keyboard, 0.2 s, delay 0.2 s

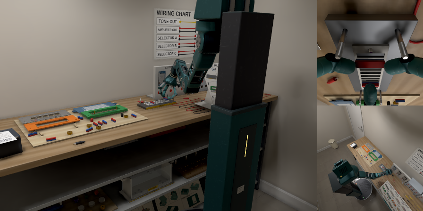R 45 461 1688, -36 89 -27, 17 -22 -96, 38, tips 0 -31 137, 26 15 136, -18 10 132. Base. Camera 503, 1 29 96, 100 -2 0

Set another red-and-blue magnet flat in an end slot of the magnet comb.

> a1 f1 s1 i5 l5 x15
